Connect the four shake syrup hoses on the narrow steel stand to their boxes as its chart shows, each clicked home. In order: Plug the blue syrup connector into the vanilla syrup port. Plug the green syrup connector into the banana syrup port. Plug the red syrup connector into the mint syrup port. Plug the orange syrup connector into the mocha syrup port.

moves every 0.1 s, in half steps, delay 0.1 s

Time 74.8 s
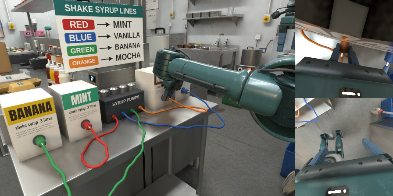C520 R649524460501600500585500552110e715504459 L525583484472591530574501567025e517525396

L500498500500500500500
hold
hold
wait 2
L505478493
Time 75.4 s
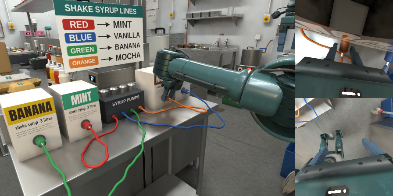C520 R649524460501600500585500552110e715504459 L525583484472591530574500567040e517525396

L515454484e497466488
L524430475
L530420470
L535416466
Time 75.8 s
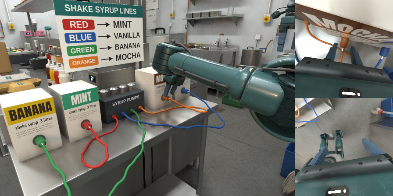C520 R649524460501600500585500552110e715504459 L528574481472591530574500567040e516519393

L536420463
L533434467
L525450473
L513474485e503478492
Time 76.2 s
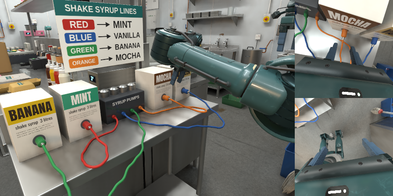C520 R649524460501600500585500552110e715504459 L535558473472591531574500567040e516511389

L505492496
hold
L500502500499500498500
hold
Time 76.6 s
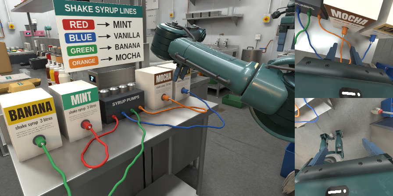C520 R649524460501600500585500552110e715504459 L537554471472591530574501567040e516508388

hold
hold
hold
hold
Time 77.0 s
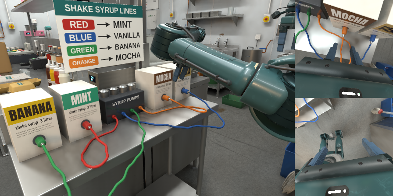C520 R649524460501600500585500552110e715504459 L537554471473591530574500567040e516508388

hold
hold
hold
hold
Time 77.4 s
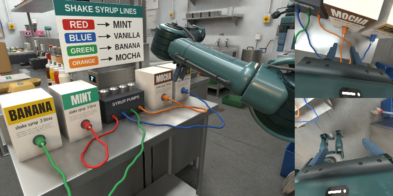C520 R649524460501600500585500552110e715504459 L537555471473591530574500567040e516508388

hold
hold
hold
hold
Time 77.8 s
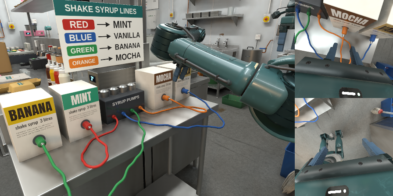C520 R649524460501600500585500552110e715504459 L537555471473591530574500567040e516508388

done
